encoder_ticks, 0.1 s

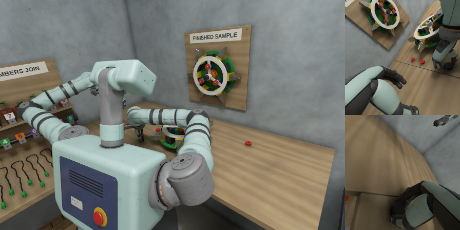R joints 111 10 -73 92 83 -93 101, 442 216 866, 0 0 -100, 81 58 0, 21, tips 13 22 104, 20 55 106, 5 56 105. L joints 114 116 -78 113 142 -78 11, 468 367 1019, -1 -1 -100, -82 57 0, 49, tips 13 -9 104, 20 -70 105, 5 -70 105. Torso joints 119. Base. Camera -178 -394 1363, 77 49 -41, 49 -87 -11
3314,2165,1221,3094,2997,987,3194,21,13,22,104,20,55,106,5,56,105,3349,3372,1166,3333,3668,1155,2170,49,13,-9,104,20,-70,105,5,-70,105,119,0,0,2048

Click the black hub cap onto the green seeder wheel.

3325,2168,1229,3093,3012,981,3192,6,14,35,101,19,48,103,5,50,103,3349,3372,1166,3333,3668,1155,2170,48,13,-9,105,20,-70,105,5,-70,105,119,0,0,2048
